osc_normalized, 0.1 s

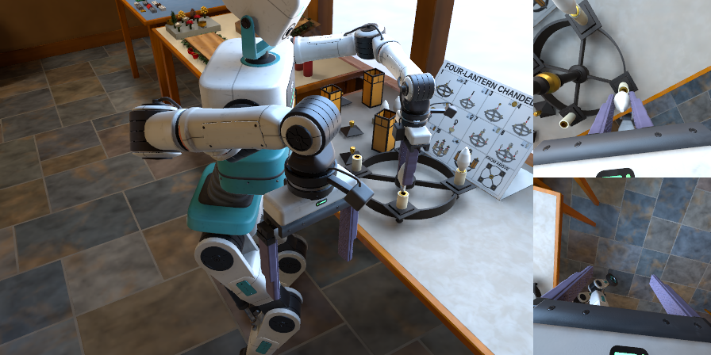R 234 -620 1144, 0 0 -100, -77 -64 0, 128. L 452 -72 940, -1 1 -100, 22 -98 -1, 33. Base. Camera 264 -1138 1701, -14 80 -59, 99 13 -5

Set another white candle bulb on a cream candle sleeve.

[0.000, 0.000, 0.000, 0.000, 0.000, 0.000, -1.00, 0.002, -0.002, -0.013, 0.000, 0.000, 0.000, 1.00, 0.000, 0.000, 0.000]
